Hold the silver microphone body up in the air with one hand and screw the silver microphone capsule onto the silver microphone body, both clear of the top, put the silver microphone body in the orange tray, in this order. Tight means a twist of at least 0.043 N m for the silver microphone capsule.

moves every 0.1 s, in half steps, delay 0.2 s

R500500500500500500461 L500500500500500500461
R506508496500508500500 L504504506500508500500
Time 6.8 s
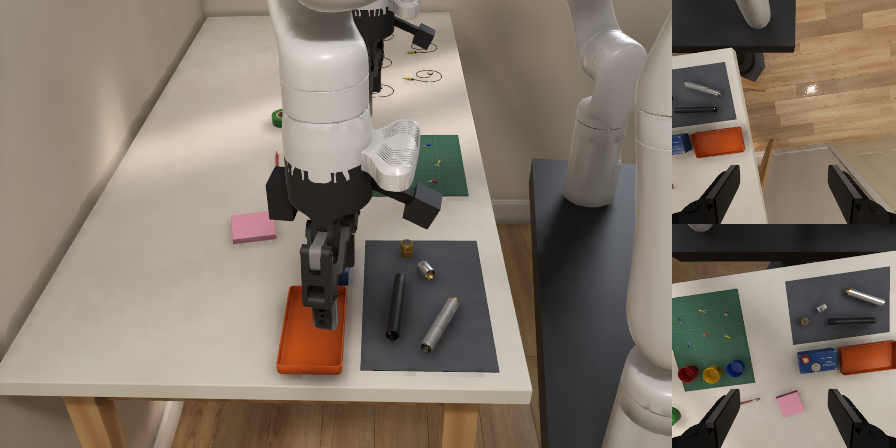C535 R510622502500600500479500402085e578531539 L495614380500600500479500402085e569526404

R517522491500518500500 L509510515500520500500
R529538484500532500500e519492481 L518518525500534500500
R540552479500546500500e531490464 L522522534500548500500
R546560475500554500500e537490455 L525526538500556500500
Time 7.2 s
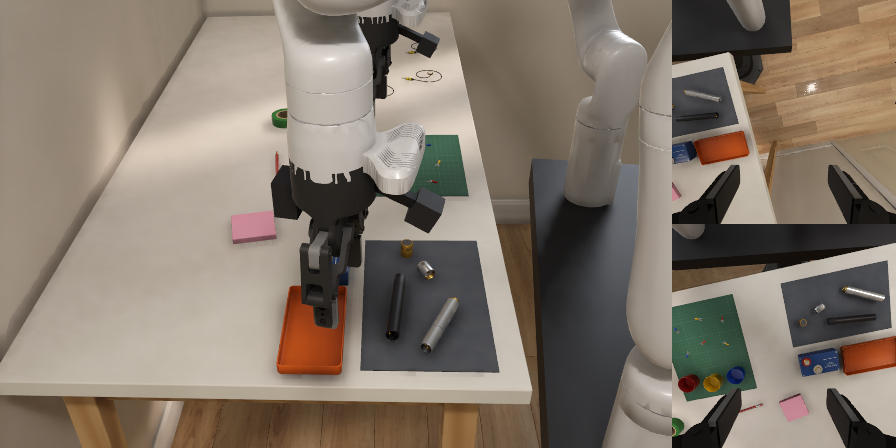C535 R512626501500600500470500405078e579531539 L496615382500600500469500405085e571525403

R546562475500554502500e535494452 L525528540500558502500
R546562475500554502500e534496450 L525526540500558502500
R546560473500554502500e532500448 L525526538500556500500
R544558477500552500500e523502458 L524526536500556500500
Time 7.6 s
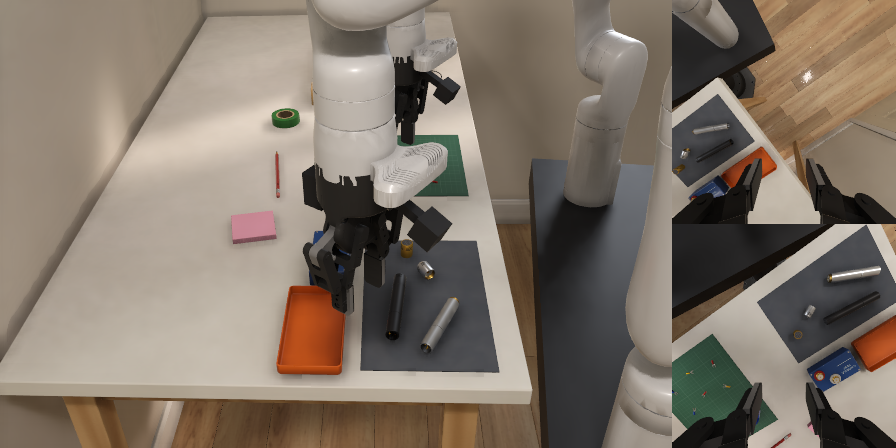C535 R522639496500600500435500424046e586530530 L502621391500600500432500426046e577523396

R540550479500544500500e516502471 L524526534500558500500
R529540484500536500500 L522524536500558500500
R523530488500526502500 L522524534500556502500
R512516495500514502500 L522524532500556502500
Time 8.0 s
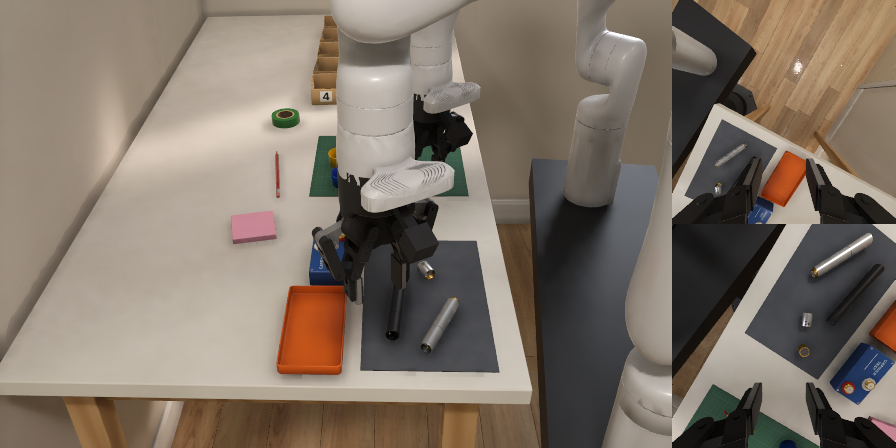C535 R531651491501600500411501453046e591530520 L507627399501600500407501463046e581523391

R506506496 L522524532500558500500
L520524531500558500500
L520524529500556500500
L518524529500556500500
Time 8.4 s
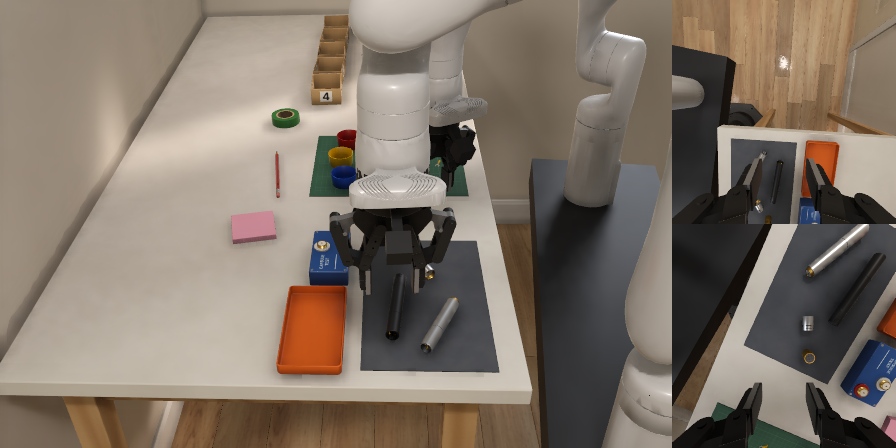C535 R534655490500600500407500462046e592530519 L511632406500600500400500506046e582523389

L518524527500556500500
L518522527502556500500
L518522525502558500500
L516522525500558502500
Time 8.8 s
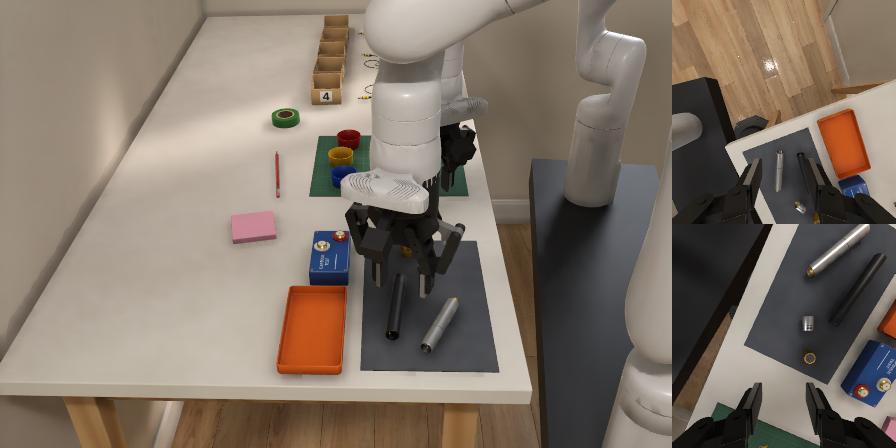C535 R534654490500600500408500462046e592530519 L515638413500600500412500548046e582523390

L516522523500556500500
L514522523500556500500
L515522521502556500500
L515520521502556500500
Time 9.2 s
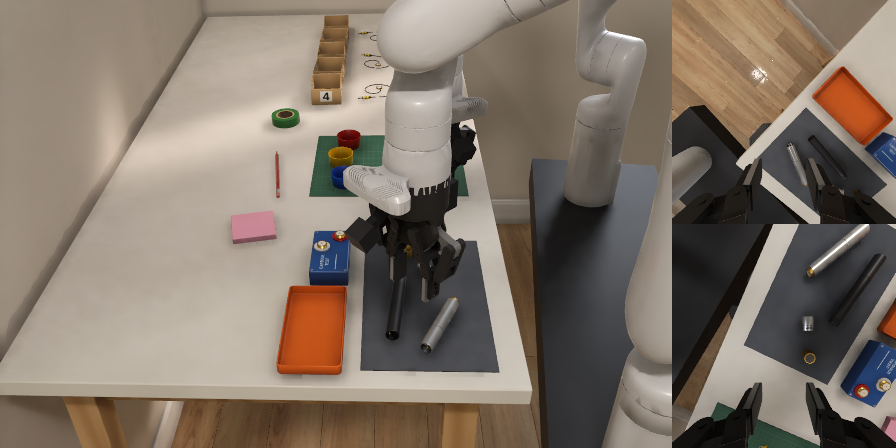C535 R534654490500600500408500462046e592530519 L519643418500600500442500581046e581523392

L511518519500554500500
L513520519500554500500
L513520517502554500500
L511518517500554500500
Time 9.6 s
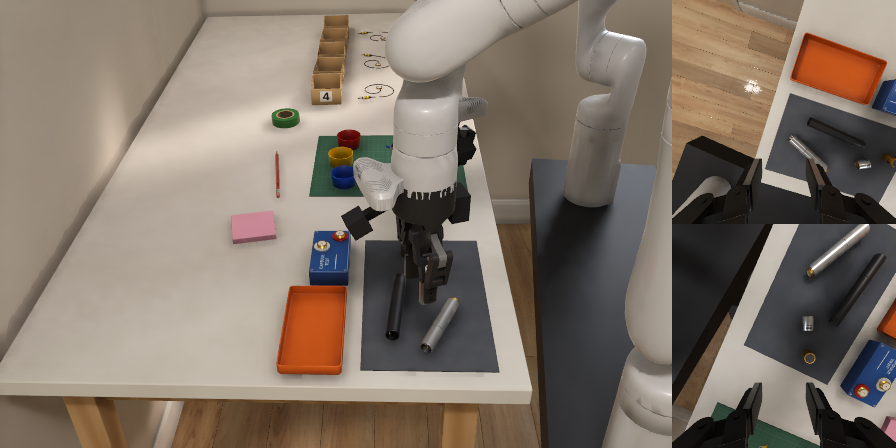C535 R534654490500600500408500462046e592530519 L522647423500600499481501598046e580523395

L509518517500554500500
L511518515500554500500e490500499
L511518513502554500500e488500493
L509516513502556500500e490500497
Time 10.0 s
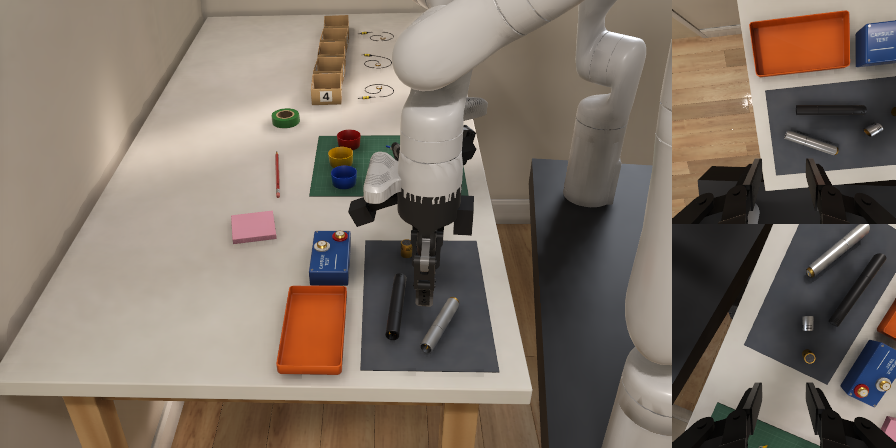C535 R534654490500600500408500462046e592530519 L524652427500600499523501597046e579524398

L507516513502554500500e488502501
L507518513500554500500e486502501
L507518511500554500500e484502501
L507516511500554500500e486502501
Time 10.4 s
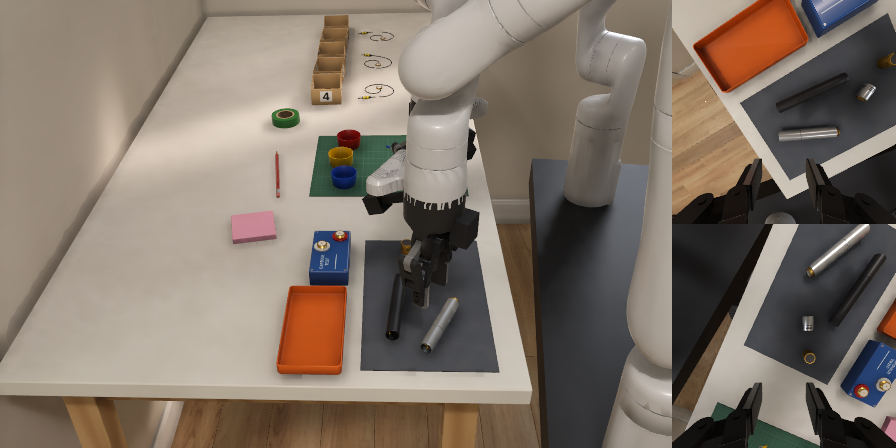C535 R534654490500600500408500462046e592530519 L526656430500600500561500579046e576524397

L505516508502556500500e486502499
L505516508502556500500e484502501
L506516506500554500500
L505514508500554500500
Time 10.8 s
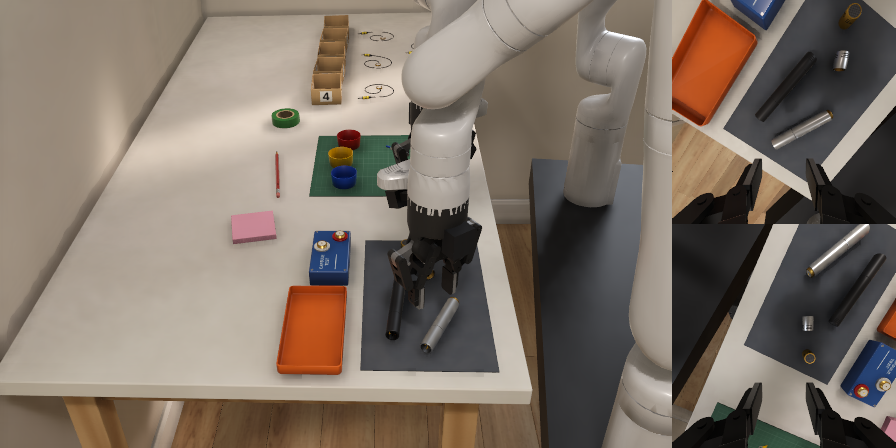C535 R534654490500600500408500462046e592530519 L527660432500600500589500547046e572524398

L504514506500554500500
L504516504500556500500
L504516502500556500500
L502514504502554500500
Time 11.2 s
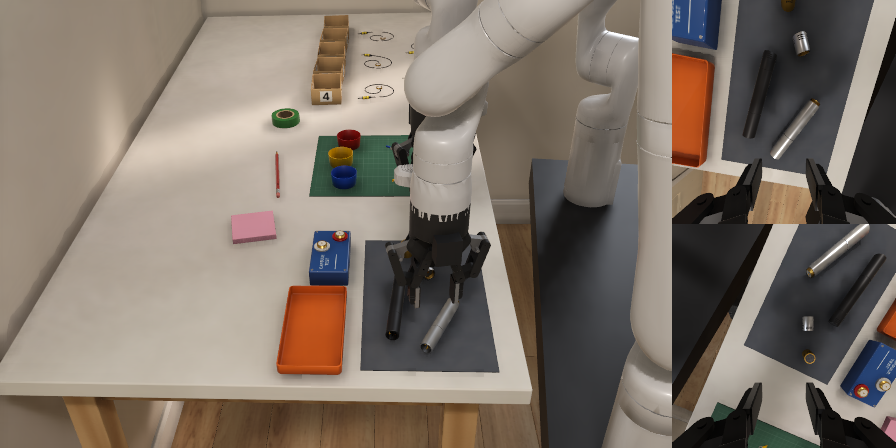C535 R534654490500600500408500462046e592530519 L528663433500600500600500506046e569525399

L500512504500550500500
L502512500500544500500
L500508500500536500500
L500506500500526500500
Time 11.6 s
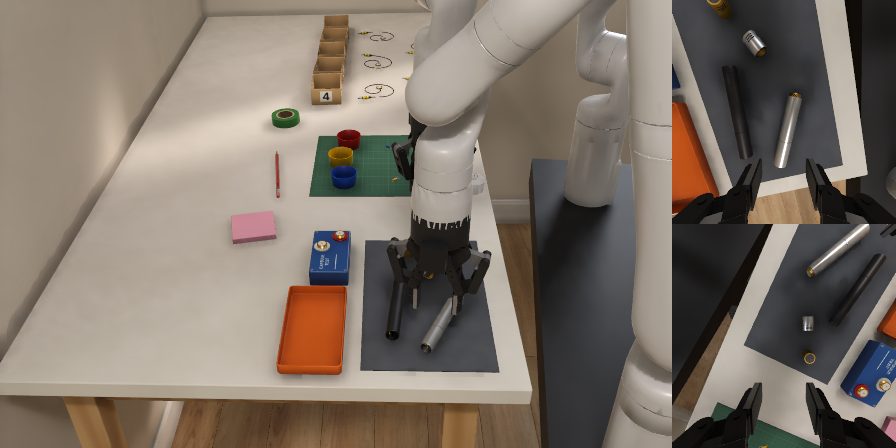C535 R534654490500600500408500462046e592530519 L528666434500600500594500466046e566526400

L500502502500514500500
hold
L500500500
hold
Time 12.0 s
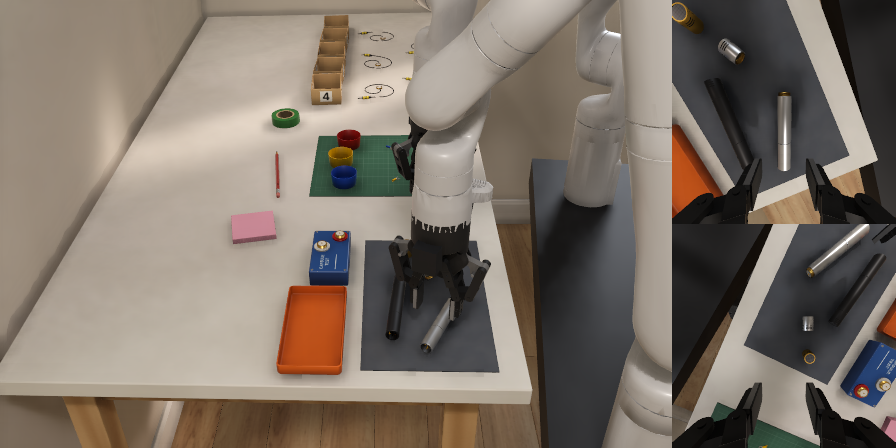C535 R534654490500600500408500462046e592530519 L529667434500600500587500451046e564526400

hold
L500512500
L498528498
L500542498
L500550498
L500544500
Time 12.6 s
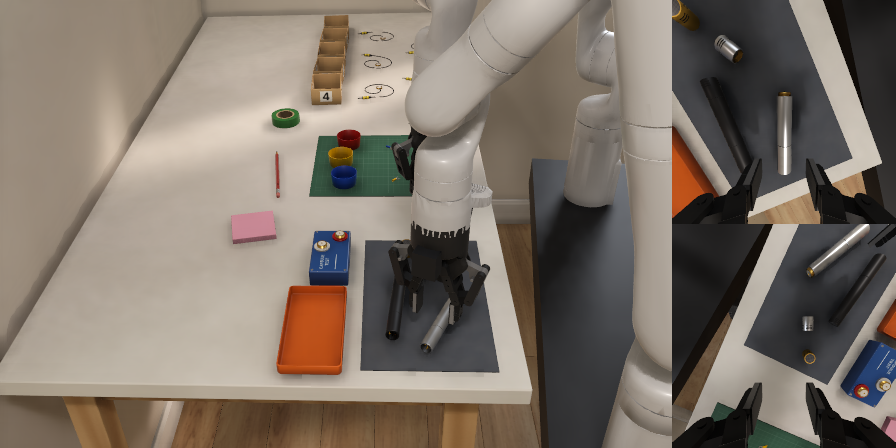C535 R534654490500600500408500462046e592530519 L528670434500600500587500451046e562527402

L500530500
L500514500
hold
hold
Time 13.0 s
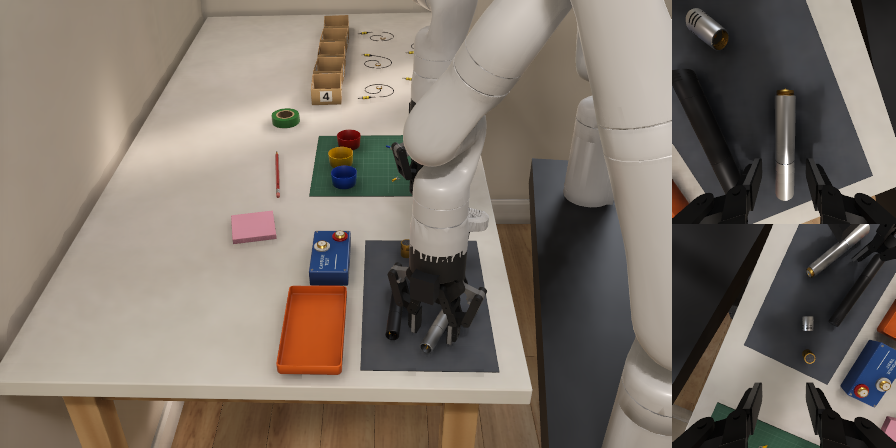C535 R534654490500600500408500462046e592530519 L528679434500600500587500451046e555530408

L498500502502500500460
L500500500500500500460
L500500500500500500460
hold
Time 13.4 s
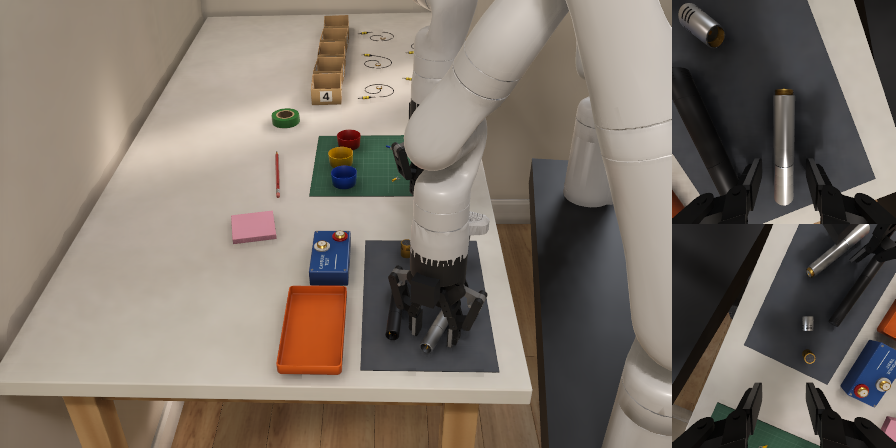C535 R534654490500600500408500462046e592530519 L528680434500600500587500451046e554530408

hold
hold
hold
L500500500500500500460
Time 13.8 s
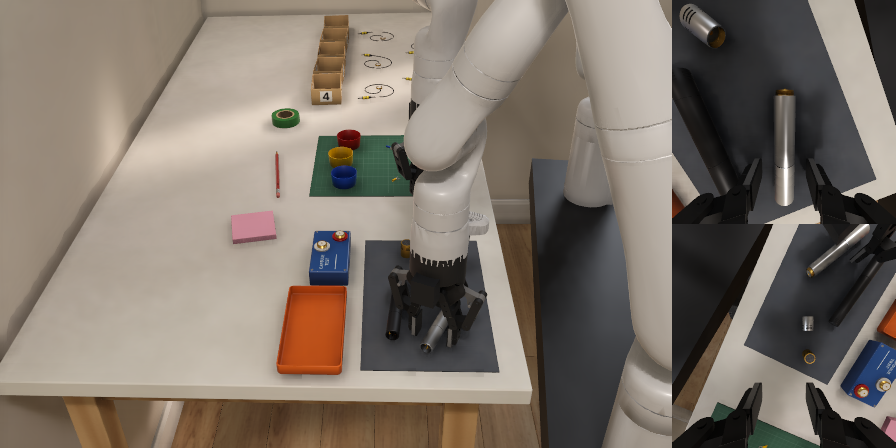C535 R534654490500600500408500462046e592530519 L528680434500600500587500451046e554530408

L500500500500500500467
hold
hold
hold
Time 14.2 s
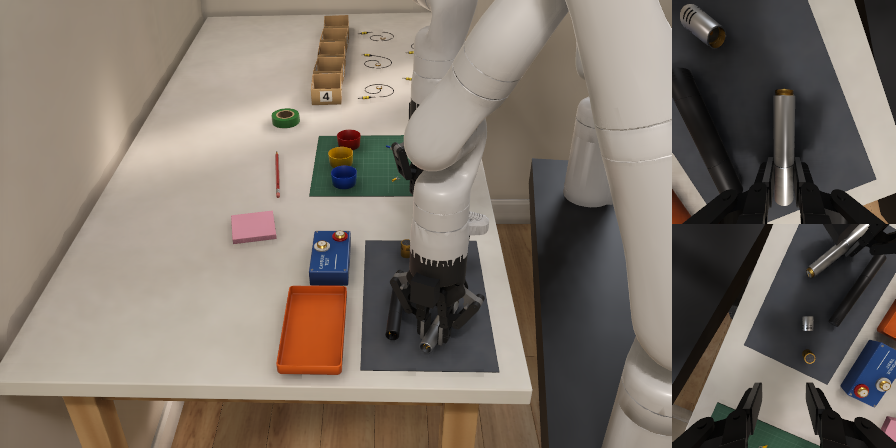C535 R534654490500600500408500462046e592530519 L528680434500600500587500451019e554530408

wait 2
L500478500
L500456500
L496442506510490497500
L493442508521478489500
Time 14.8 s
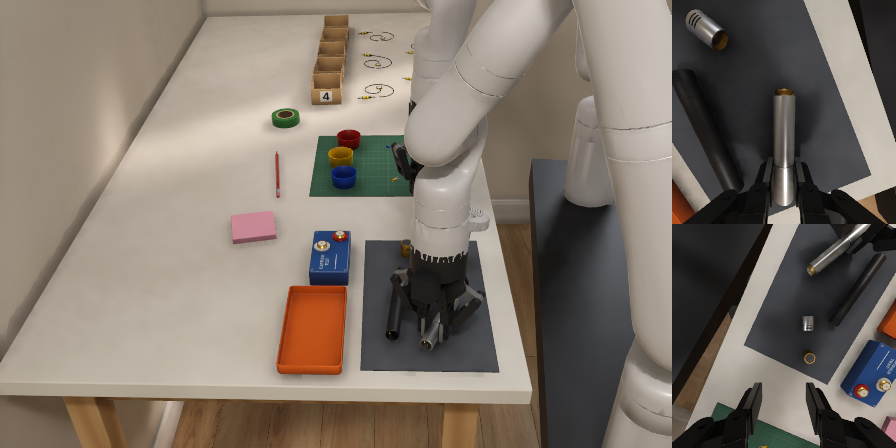C535 R534654490500600500408500462046e592530519 L528677434499600500587501451019e555529407

L491446511527470484500
L491458513529466482500
L485464519531466480500
L480464525532464476500
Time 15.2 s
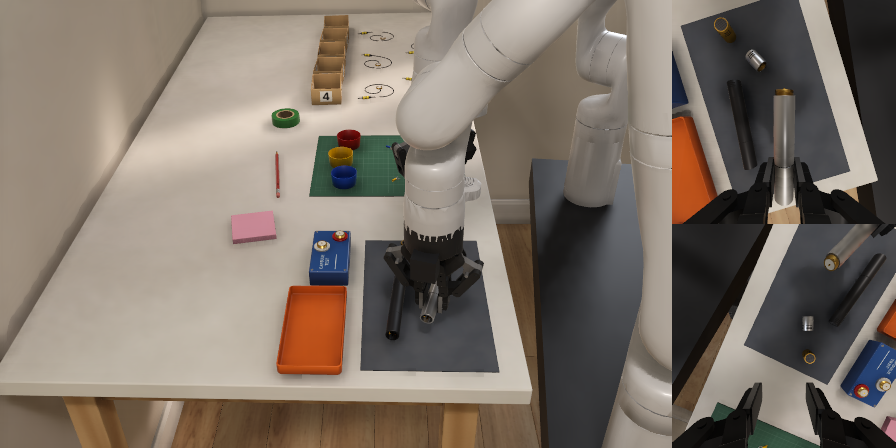C535 R534654490500600500408500462046e592530519 L527665436505599516594500467019e563525395

L472462530532464474500e471506488
L465464538534464472500
R497502490 L457466547532464468500
R492504471 L448468554533466464500
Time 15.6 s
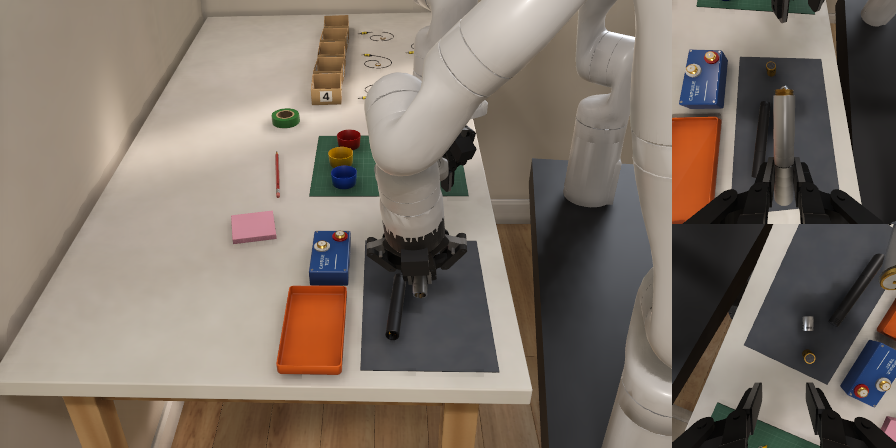C535 R534654490500600500408500462046e592530519 L522657441513590541599489492019e561526389

R490512449 L440472560531470464500
R485524433 L431476565529472464500
R485534433 L433480567524476466500
R488542447 L439484562522480471500
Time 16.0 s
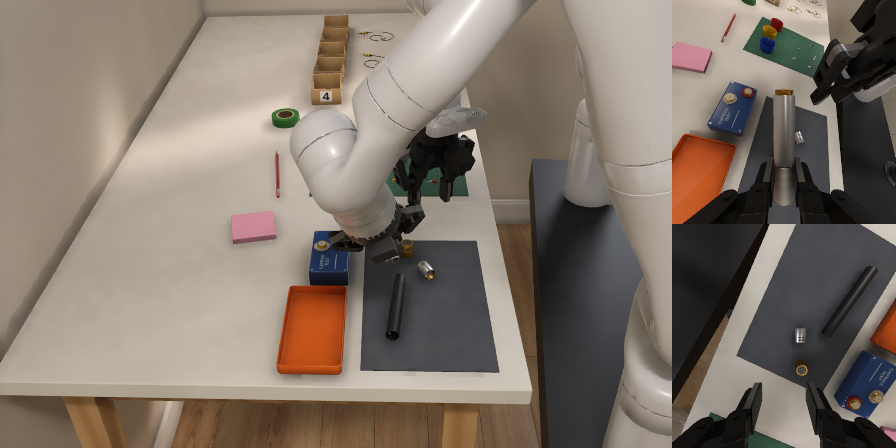C535 R532656482500600500408500462046e590532515 L510650453521574563593465510019e546530388

R492542467 L454490549518484479500
R495536484 L464494534511490485500
R498520496498502500500e495508488 L478496521507494490500
L491498509
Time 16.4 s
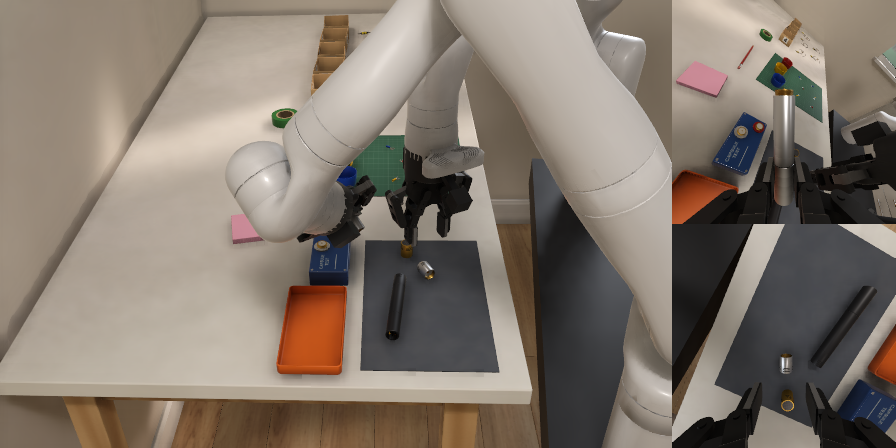C535 R530665472500600501408500462046e583538506 L498647464525560576582446516019e529539388

R500500500
hold
hold
R500510500500498500500
R498526498
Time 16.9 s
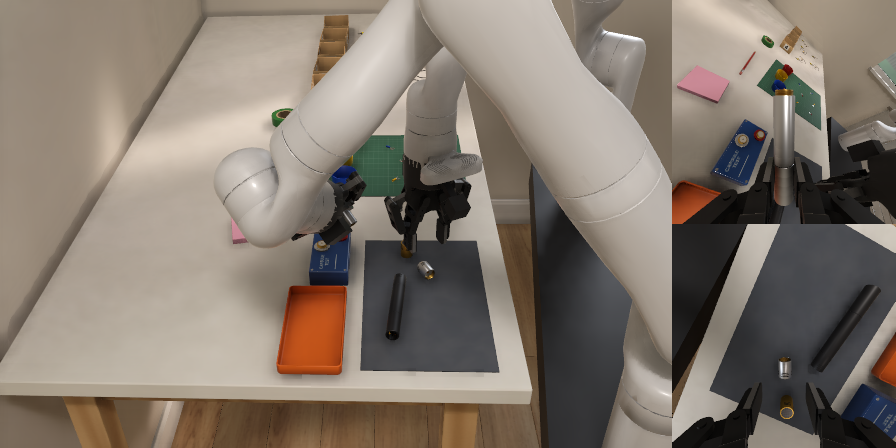C535 R530667471500600500407500463046e583539504 L496647466525558578581443516019e526542388

R500544500
R500552500
R500546500
R500532500
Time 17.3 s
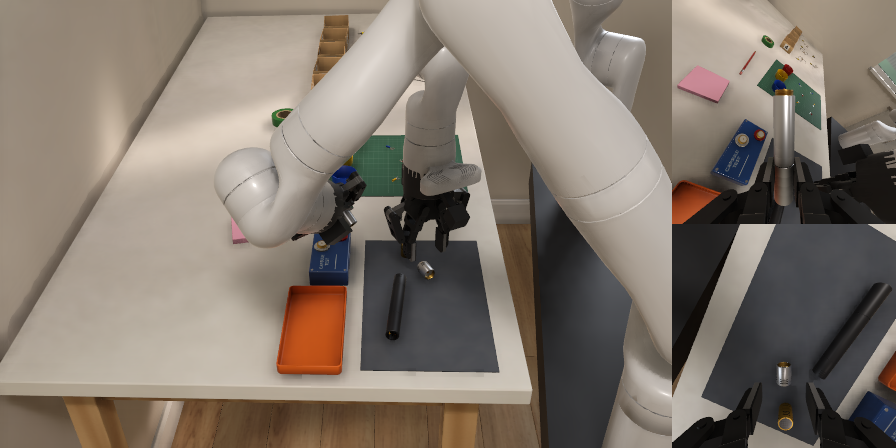C535 R529672471500600500408500462046e580541502 L496647466525558578581443516019e526542388

R500516500
hold
hold
R500500500500498500460
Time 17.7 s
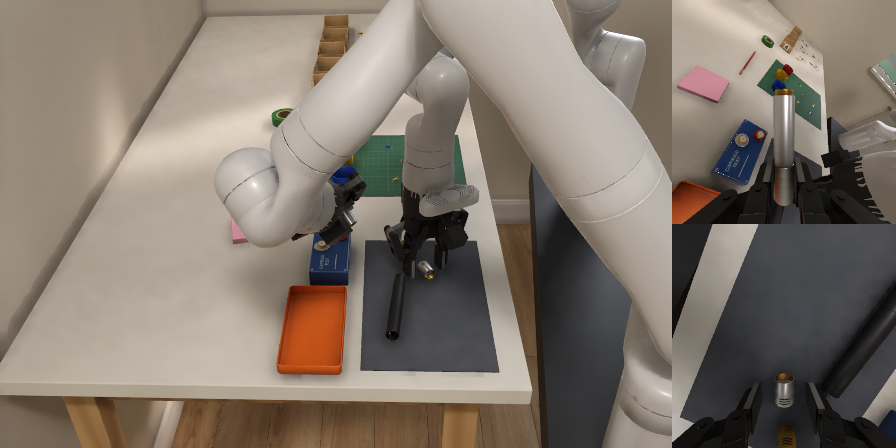C535 R529680471500600500408501462046e577544499 L496647466525558578581443516019e526542388

R500500500500498500460
R500500500500500500460
hold
hold
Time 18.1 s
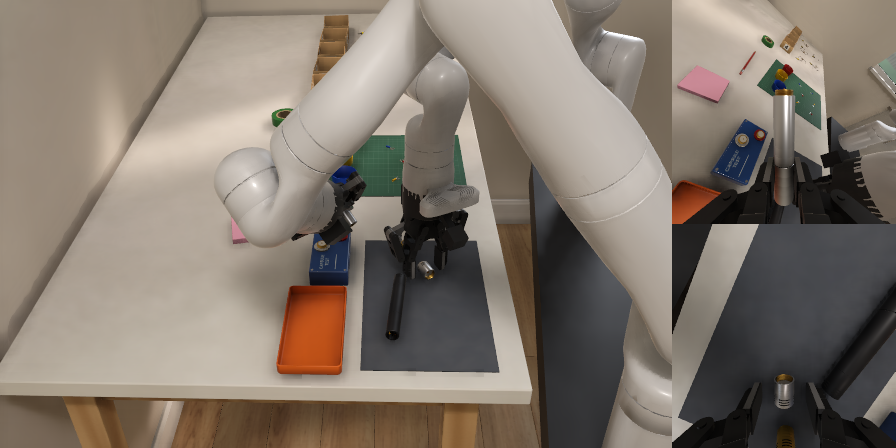C535 R529680471500600500408500461046e577544500 L496647466525558578581443516019e526542388

R500500500500500500460
hold
hold
hold
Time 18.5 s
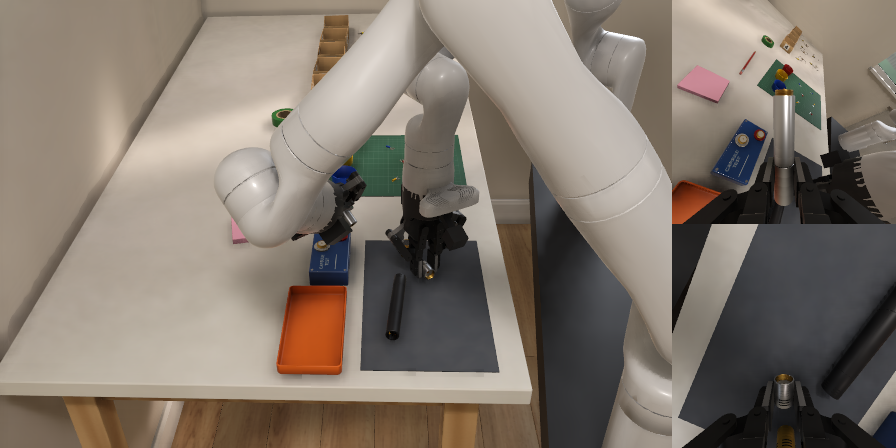C535 R529680471500600500408500461019e577544499 L496647466525558578581443516019e526542388

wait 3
R498480504
R491456509498498502500
R472436522491490511500
R459432537485480519500
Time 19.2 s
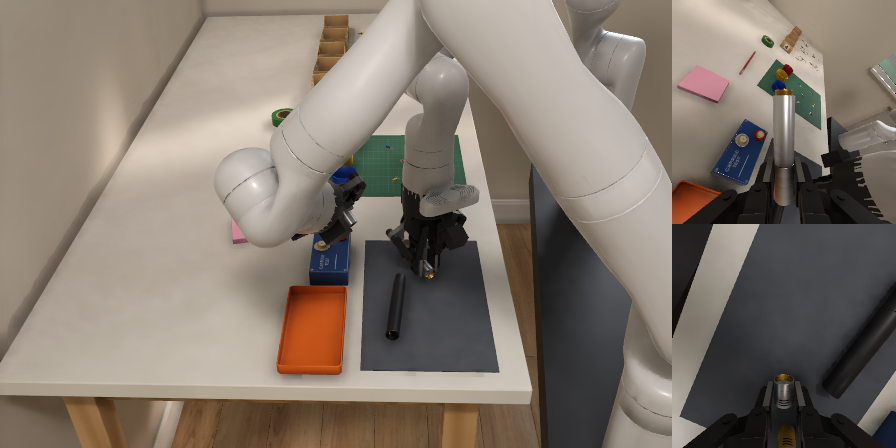C535 R530679472501600500408501461019e577543500 L496647466525558578581443516019e526542388

R451434543480476525500
R449440540480476527500e519462604
R451450539484476525500e509472603
R449452538486480523500e507480593
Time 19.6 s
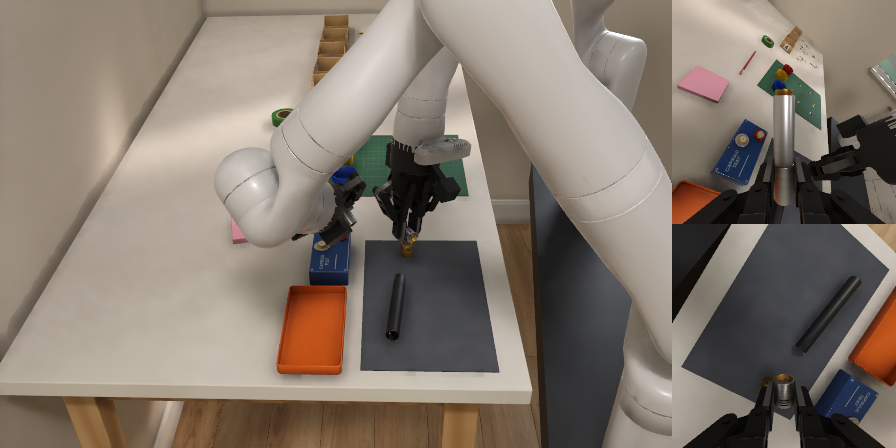C535 R521664478488599489414484451019e583534516 L496647466525558578581443516019e526542388

R451458535486482521500e504488583
R450460533488482523500e503492576
R452462531490484521500e501496574
R452464529488484521500e497502574
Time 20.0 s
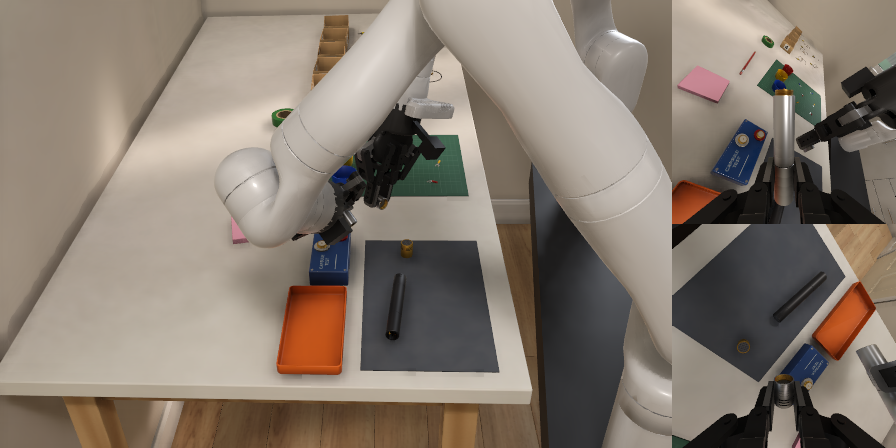C535 R510654486474593475428464441019e584529536 L496647466525558578581443516019e526541388

R448464526488484523500e492506578
R448466524490484523500e488510581
R446464524490484525500
R444462524490482529500 L501500508502498494500
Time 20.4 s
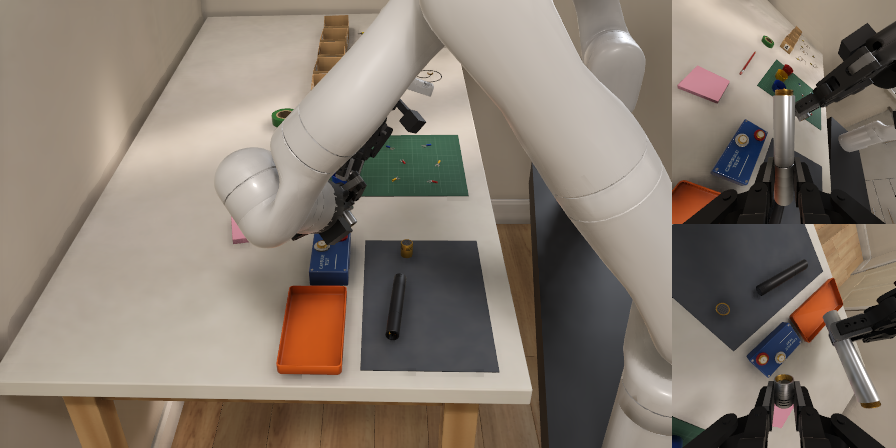C535 R499646492463586464444448436019e583529552 L496647466525558578581443516019e526541388

R440462520490480533500 L505500518507494488500
R441464514489480539500 L506500527511492483500
R449470506489480543500 L508498535514490477500
R460476497489482543500 L509498539516488473500
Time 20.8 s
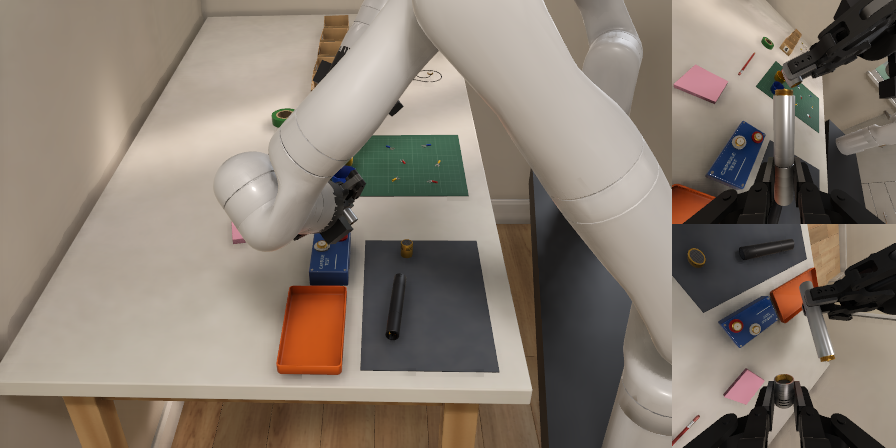C535 R487637496451573453466434433019e580534570 L497647468526555579578439516019e524543388

R477486486491484541500 L510496535514490477500
R495498480491486539500 L506498523509494483500
R508506476494490532500e459556545 L503498512507496490500
R511510481494494522500e469532514
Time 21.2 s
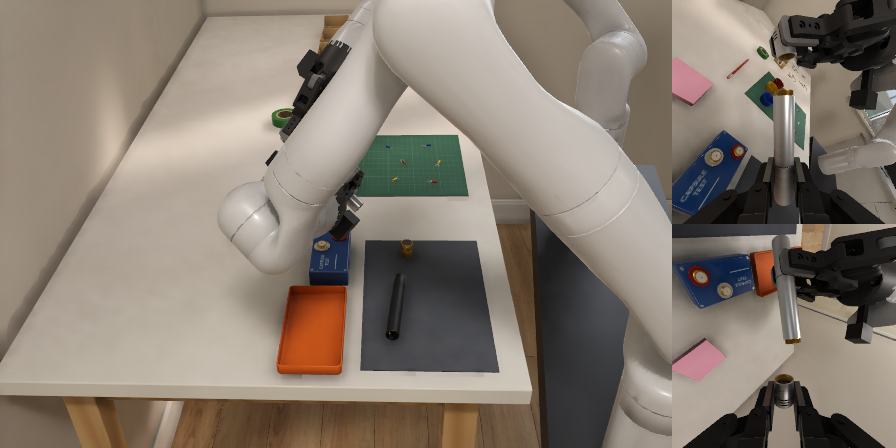C535 R478631496439552441498424435019e571547593 L498646476528542586565425515019e517549388

R511508483497496512500e480514501 L500500498
R504506494 L500500500
hold
hold
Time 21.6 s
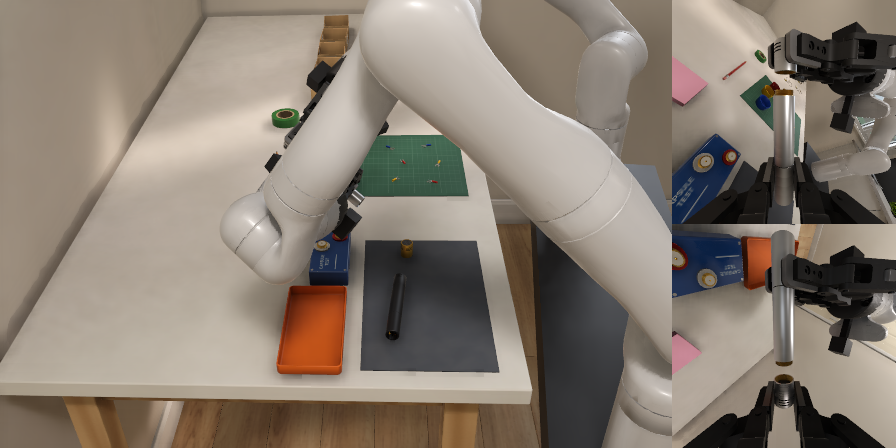C535 R480632492434538435515422439019e565555598 L499646478528538588561422513019e515550388

hold
hold
hold
R504504496
R511508493
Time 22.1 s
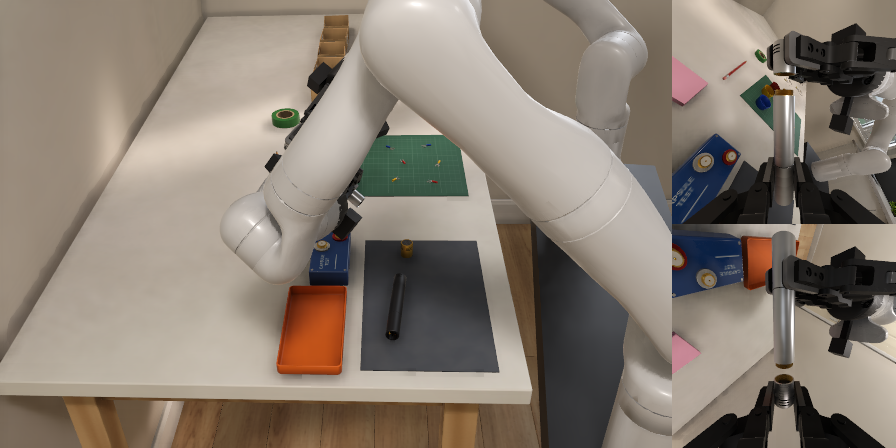C535 R480632492434538435515422439019e565555598 L499646478528538588561422514019e515550388

R513508491e495488480
R509506493e500486478
R506504494e499490484
R504504496e499492488
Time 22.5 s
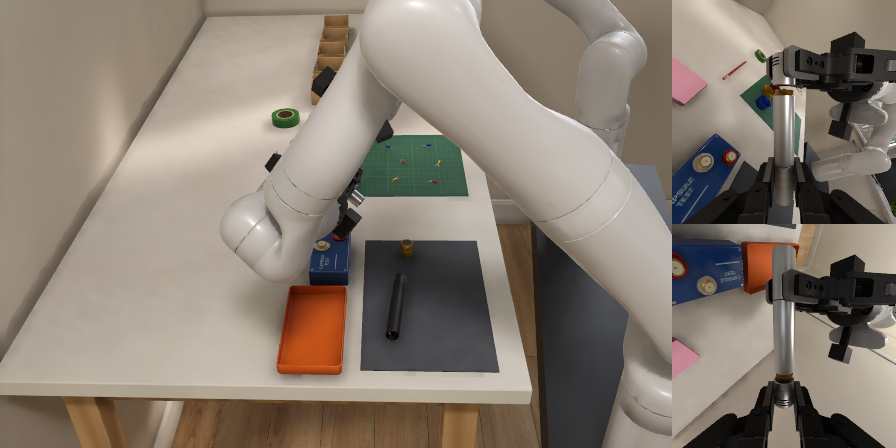C535 R482634491434538435515422439019e564554596 L499646478528538588561422514019e515550388

R504504496e499492488
R504504496e499494488
hold
R502502498502500500500 L500498502498500502500
